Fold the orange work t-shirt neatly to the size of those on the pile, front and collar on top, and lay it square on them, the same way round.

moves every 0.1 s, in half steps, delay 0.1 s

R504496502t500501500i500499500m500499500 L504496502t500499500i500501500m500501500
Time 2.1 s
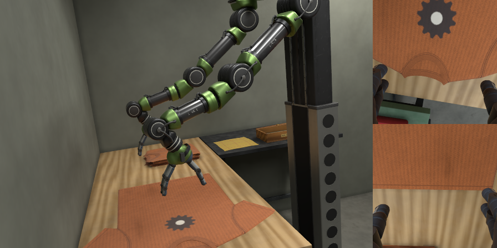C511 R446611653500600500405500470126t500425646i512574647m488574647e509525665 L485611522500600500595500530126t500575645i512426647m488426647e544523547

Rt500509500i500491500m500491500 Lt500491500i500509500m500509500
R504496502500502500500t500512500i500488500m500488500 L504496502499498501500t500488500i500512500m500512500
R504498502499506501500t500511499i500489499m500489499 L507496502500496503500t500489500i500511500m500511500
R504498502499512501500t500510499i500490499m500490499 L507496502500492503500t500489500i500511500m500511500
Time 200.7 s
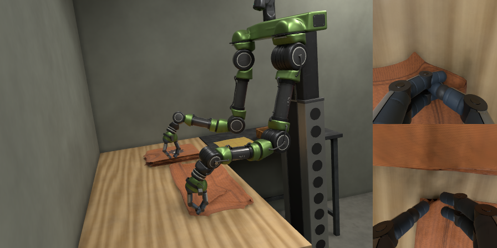C511 R462644727500600500593501537015t500484646i512515647m488515646e563606726 L496658565500600500400500491000t500495639i512507641m488508641e590603606

Rt500496500i500504500m500504500 L503496500m500513492
R503498500t500491500i500509500m500509500 L503492500t500493494i500505496m500503497
R503496500500498500500i500508500m500508500 L503486500t500513503i500485503m500484503
R506496500 L500478500t500527507i500473505m500477505
R506494500500496500500 L500470500t500528507i500475505m500471506
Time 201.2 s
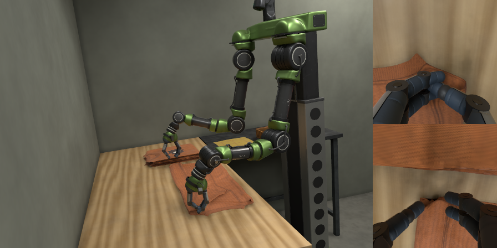C511 R462644727500600500593500537030t500476646i512523647m488523647e563606726 L496656565500600500400500491000t500497638i512504640m488505640e590604607

R508494500500496500500 L501464501i500475507m500472507
R514494500500494500500 L501460501500502500500t500523506i500480504
R520494501500490500500 L501458504500504500500i500491501
R530492500500484500500 L498456515500508500500
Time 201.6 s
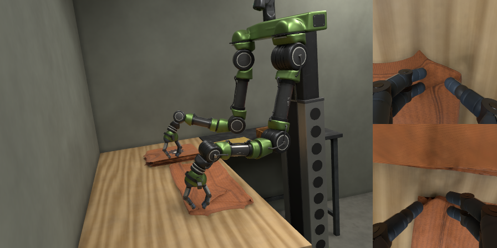C511 R464643727500600500592500540032t500475646i512524647m488524647e564606726 L496650565500600500400500491028t500524645i512478646m488478646e590603606

R540488496500476500500 L496456534500512500500
R553488492500468500500 L491456558500518500500
R561488489500462500500 L487460580500524500500
R566490488500458500500 L485470593500528500500
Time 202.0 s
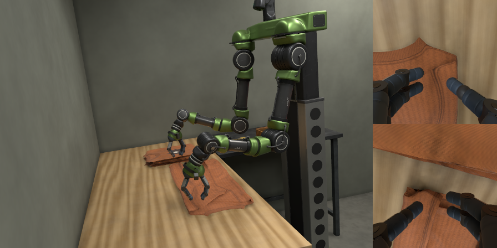C511 R471641726499600500584501554032t500475646i512524647m488524647e569607726 L494643572500600500400500500031t500525645i512476646m488477647e589603607

R566492488500458500500 L485480599500530500500
R563496488500460500500 L485488599500530500500
R560498488499462499500 L484494597500530500500
R558498486499464499500 L485498599500532500500
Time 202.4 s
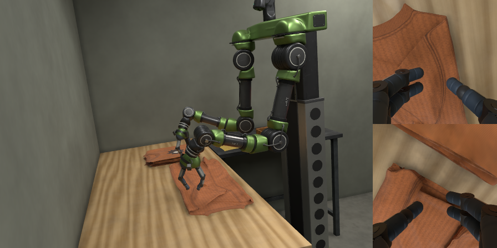C511 R483640724499600500568500573032t500475646i512524647m488524647e577608725 L491639590500600499402500518031t500525645i512476646m488477647e589604611

R558498486499464499500 L485500601501534499500
R560498485500462500500 L486500606503536500500
R560500485500462500500 L485498610503536500500
R557500485500464500500 L486498611501538501500
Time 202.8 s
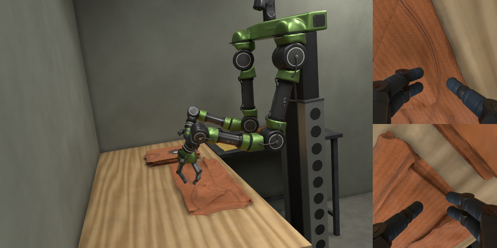C511 R493640721499600500549500587032t500475646i512524647m488524647e583608724 L488639608500600499408501539031t500525645i512476646m488477647e588604614

R556500484499464499500 L485498613500538500500
R553500483499466499500 L483500611500538500500
R550500483500468500500 L483498611503536500500
R546500485500470500500 L485500610503536500500
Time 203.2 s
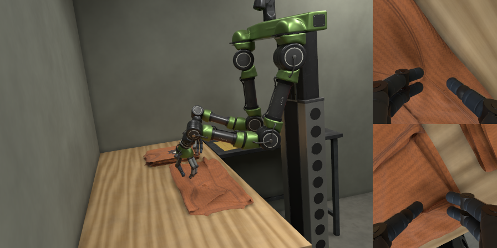C511 R503640718499600500529501596032t500475646i512524647m488524647e590607723 L485639628500600499419501559032t500525645i512476646m488477647e584603619

R543498485500470500500 L483498608501534501500
R539498483499474499500 L482500604500534500500
R535498484500476500500 L482498601500532500500
R530500485501478499500 L482500598501530499500
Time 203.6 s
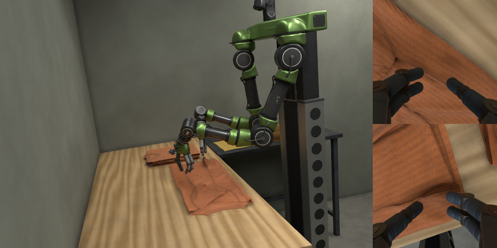C511 R510640715499600499512501599032t500475646i512524647m488524647e595607723 L482639648500600499434501575032t500525645i512476646m488477647e578600623

R527502485500480500500 L483502596503528500500
R527502485500480500500 L483502593501528501500
R527502485500482500500 L483504593501528501500
R527502485500482500500 L484506591501526501500
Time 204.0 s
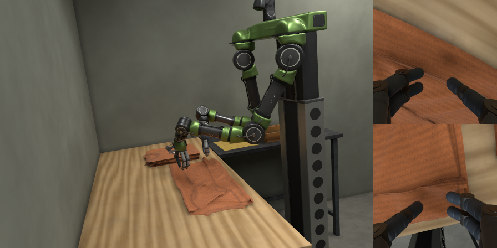C511 R515641713499600500499500600032t500475646i512524647m488524647e598606723 L478640665501600499449501586032t500525645i512476646m488477647e571596629

R525504485499484499500 L484508591501526501500
R522506485500484500500 L484508589501524501500
R519506485500486500500 L484508586500524500500
R516506488500488500500 L484508580500522500500
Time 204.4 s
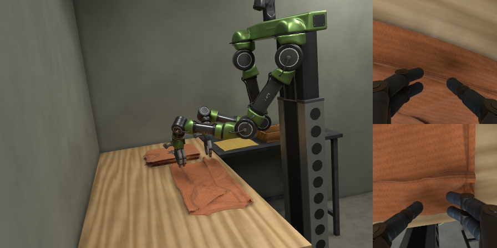C511 R519642711500600500488500599032t500475646i512524647m488524647e600606724 L475642682500600499463501593032t500525645i512476646m488477647e564591636

R515504489500490500500 L488508572501520501500
R512504489500492500500 L489506562503516500500
R510504490500492500500 L491506552503514500500
R506502492 L494504541501512501500
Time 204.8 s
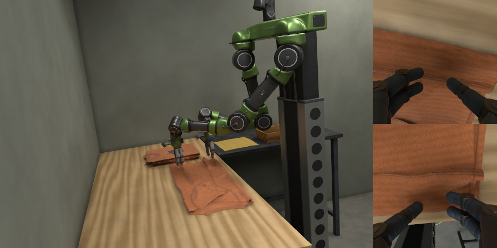C511 R521643709500600500482500598032t500475646i512524647m488524647e602605724 L472643695501600500474501597032t500525645i512476646m488477647e557584643

R504502493 L497502532
R503500494500498500500 L499502523500506500500
L497500514
L500500506500502500500
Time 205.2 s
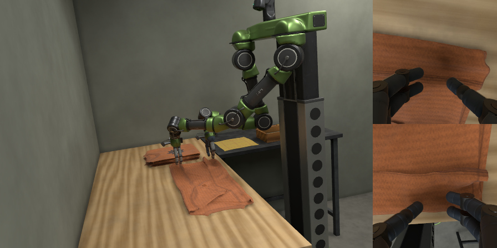C511 R521643708500600500480500598032t500475646i512524647m488524647e602605724 L471644700500600500479500598032t500525645i512476646m488477647e553579647

hold
hold
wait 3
L503496497
hold
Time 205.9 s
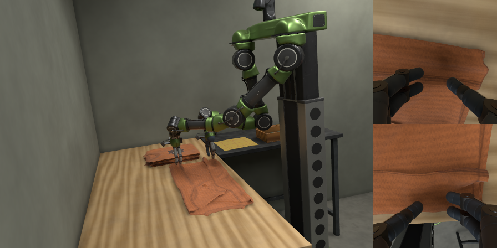C511 R521643708500600500480500598032t500475646i512524647m488524647e602605725 L471644701500600500480500598032t500525645i512476646m488477647e553578648

hold
hold
B500499500
B499491500
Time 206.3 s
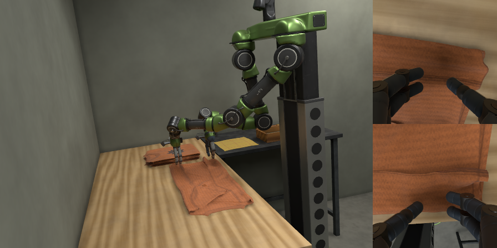C511 R521643708500600500480500598032t500475646i512524647m488524647e602605725 L471644701500600500480500598032t500525645i512476646m488477647e553579648

R503500500 B498477500
B497466500
B496463500
B497470500
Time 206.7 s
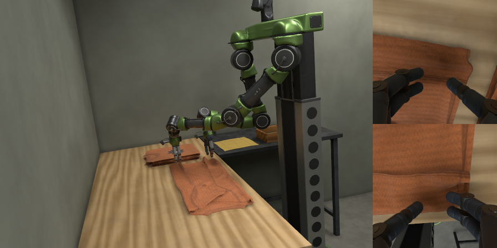C511 R519643717500600500480500598032t500475646i512524647m488524647e601605733 L469644710500600500480500598032t500525645i512476646m488477647e551579656

B498484500
hold
hold
hold
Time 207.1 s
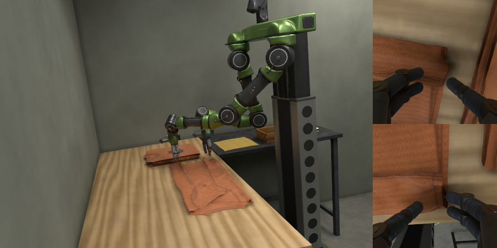C511 R518643725500600500480500598032t500475646i512524647m488524647e599605741 L468644718500600499480501598032t500525645i512476646m488477647e550579664

hold
hold
hold
hold
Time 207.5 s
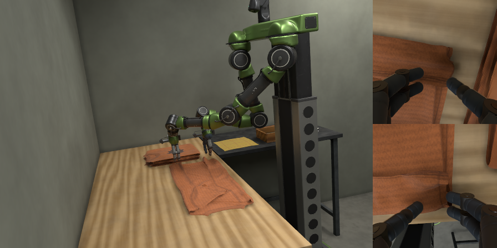C511 R518643724500600500480500598032t500475646i512524647m488524647e599605740 L468644717500600500480500598032t500525645i512476646m488477647e550579664

hold
hold
hold
hold
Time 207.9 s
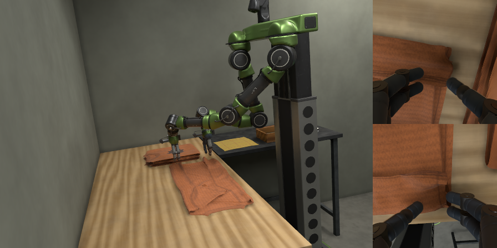C511 R518643724500600500480500598032t500475646i512524647m488524647e599605741 L468644717500600500480500598032t500525645i512476646m488477647e550579664

R503502500 L501502501
R501506499 L501506499
R503514497 L501512499
R503522497 L500520497
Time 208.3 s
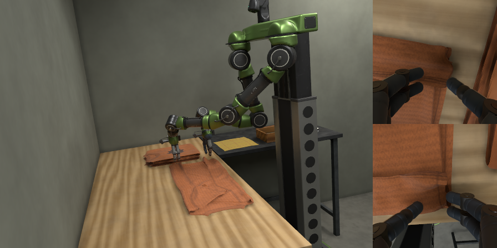C511 R518644724500600500480500598032t500475646i512524647m488524647e599605741 L468645717500600500480501598032t500525645i512476646m488477647e549578664

R504530496 L500526497
R503532497 L501530499
R503534497 L500530500
R503534497 L500530500
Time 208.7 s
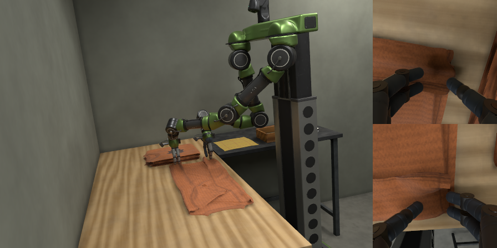C511 R518649723500600500480500598032t500475646i512524647m488524647e600605741 L467650717500600500480500598032t500525645i512476646m488477647e548577664

R504532496 L499528499
R504528496 L500526497
R504520496 L501520499
R503514497 L501514499
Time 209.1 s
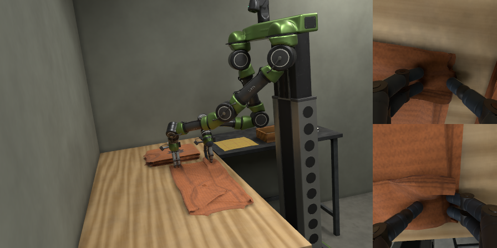C511 R518655723500600500480500598032t500475646i512524647m488524647e601605741 L467655717500600500480500598031t500525645i512476646m488477647e546574665

hold
Li500500501
R501506499 Lm500499500
hold
Lt500500501
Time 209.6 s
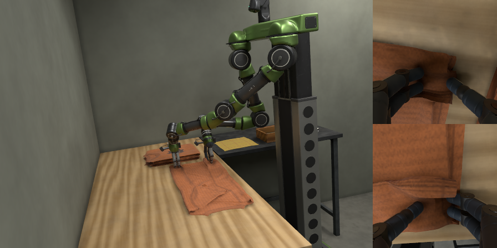C511 R518656723499600500480500598032t500475645i512524646m488524646e601605741 L467656717500600499480501598031t500525645i512476646m488476646e545572666

hold
Rt500504500i500496500m500496500 Lt500497501i500503501m500503501
R503506497t500505500i500495500 L504506496t500494500i500504501m500504501
Lt500494499i500504500m500505500
R504506496t500505500i500496500m500496500 L506506495t500493499i500505500m500506499
R504506493t500505500i500496500 L506506495t500494500i500505500m500506500
